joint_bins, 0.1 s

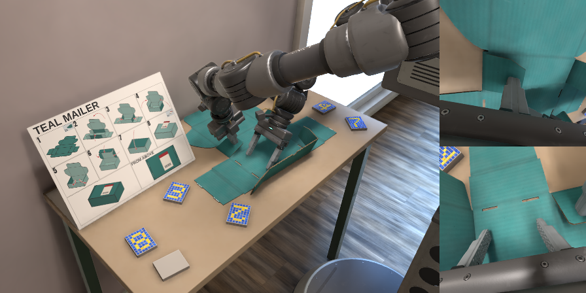R joints 54 -1 -110 63 -23 -9 62, 452 118 18, 8 56 -83, 99 -15 0, 80. L joints 56 12 -79 41 -61 -1 96, 559 117 38, -6 -37 -93, -22 -90 37, 0. Torso joints 925. Camera -102 973 875, 50 -60 -62, -76 -65 0

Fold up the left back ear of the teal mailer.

128 128 128 128 128 128 128 186 128 125 127 122 130 130 125 1 128
